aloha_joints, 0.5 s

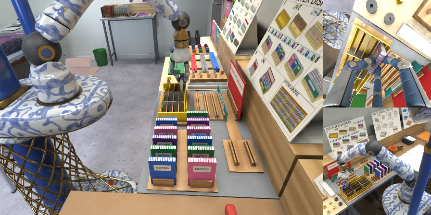R joints -43 45 -21 92 20 46 15, 516 239 98, 2 0 -100, 100 -2 2, 19, tips 0 -14 148, 16 11 147, -16 11 148. Torso joints 575. Base. Camera 498 -624 507, -9 83 -55, 100 6 -6
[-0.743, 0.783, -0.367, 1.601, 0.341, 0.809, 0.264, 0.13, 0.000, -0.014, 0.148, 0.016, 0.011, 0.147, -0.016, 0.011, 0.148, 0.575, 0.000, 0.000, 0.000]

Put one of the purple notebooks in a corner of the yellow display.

[-0.743, 0.785, -0.365, 1.606, 0.344, 0.801, 0.263, 0.15, 0.000, -0.015, 0.148, 0.017, 0.012, 0.147, -0.017, 0.012, 0.147, 0.574, 0.000, 0.000, 0.000]
